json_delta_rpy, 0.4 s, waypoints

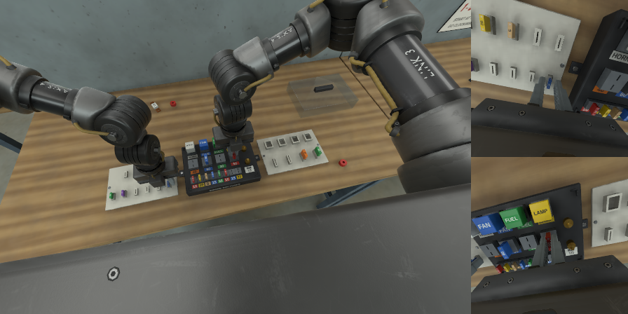R 425 -54 71, 0 0 -100, 7 -100 0, 8. L 368 173 31, 0 0 -100, 7 -100 0, 19. Base. Camera 115 -10 605, 47 -8 -88, -16 -99 0

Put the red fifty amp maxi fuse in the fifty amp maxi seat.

{"right": {"position": {"x": 0.0, "y": -0.9, "z": 1.9}, "rotation": {"roll": -0.4, "pitch": 0.1, "yaw": -0.4}, "grip": 0.16}, "left": {"position": {"x": 0.1, "y": -0.2, "z": 0.1}, "rotation": {"roll": 0.0, "pitch": 0.0, "yaw": -0.3}, "grip": 0.00}}
